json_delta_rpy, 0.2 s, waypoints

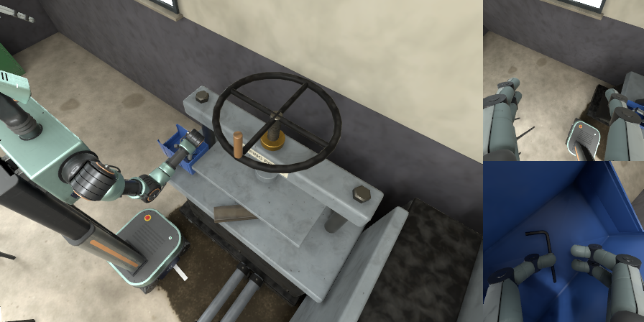R 507 -85 35, -1 45 -89, 59 72 36, 20, tips 0 -19 130, 12 18 131, -12 18 131. L 304 487 681, 56 29 -77, 41 -91 -4, 126, tips 0 75 145, 12 -74 147, -12 -74 147. Camera 65 -825 1247, 41 33 -85, 62 -78 0

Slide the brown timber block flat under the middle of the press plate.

{"right": {"position": {"x": -4.9, "y": -13.2, "z": 61.5}, "rotation": {"roll": 2.9, "pitch": -0.4, "yaw": -6.5}, "grip": 0.42, "thumb": {"thumb_x": 0.0, "thumb_y": -17.0, "thumb_z": 5.0}, "index": {"index_x": 0.0, "index_y": 21.0, "index_z": 10.0}, "middle": {"middle_x": 0.0, "middle_y": 21.0, "middle_z": 9.0}}, "left": {"position": {"x": -0.9, "y": -0.2, "z": 0.3}, "rotation": {"roll": 0.1, "pitch": -0.1, "yaw": 0.0}}}
